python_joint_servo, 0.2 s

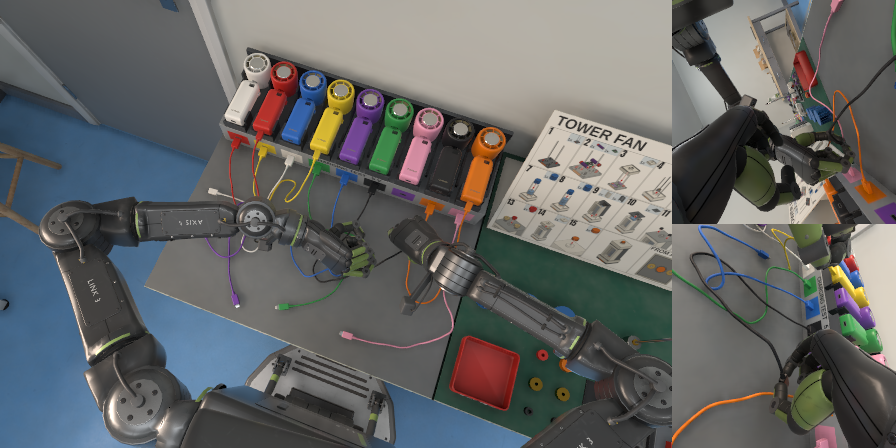R joints 91 41 -104 115 60 -45 19, 466 -62 44, 21 -11 -97, 44 90 0, 2, tips 19 34 107, 18 57 108, 6 45 63, -10 43 56, -22 42 51. L joints 77 56 -89 122 -43 22 41, 415 13 151, 65 -68 -33, 72 69 -1, 15, tips 17 -26 107, 18 -68 107, 7 -43 74, -10 -41 66, -21 -39 60. Torso joints 342. Base. Camera 176 1 951, 30 10 -95, 35 -94 1
right.servo_j([1.596, 0.710, -1.810, 2.003, 1.055, -0.793, 0.327])
right.gripper.move(0.002)
right.move_thumb(0.019, 0.034, 0.107)
right.move_index(0.018, 0.057, 0.108)
right.move_middle(0.006, 0.045, 0.063)
right.move_ring(-0.010, 0.043, 0.056)
right.move_little(-0.022, 0.042, 0.051)
left.servo_j([1.341, 0.982, -1.547, 2.125, -0.748, 0.377, 0.709])
left.gripper.move(0.015)
left.move_thumb(0.017, -0.026, 0.107)
left.move_index(0.018, -0.068, 0.107)
left.move_middle(0.007, -0.043, 0.074)
left.move_ring(-0.010, -0.041, 0.066)
left.move_little(-0.021, -0.039, 0.060)
torso.move(0.342)
base.move(0.000, 0.000, 0.000)

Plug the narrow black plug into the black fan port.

right.servo_j([1.616, 0.735, -1.816, 2.040, 0.930, -0.772, 0.248])
right.gripper.move(0.000)
right.move_thumb(0.020, 0.045, 0.101)
right.move_index(0.020, 0.046, 0.101)
left.servo_j([1.186, 0.881, -1.327, 1.921, -0.594, 0.622, 0.451])
left.move_middle(0.007, -0.043, 0.073)
left.move_little(-0.022, -0.039, 0.059)
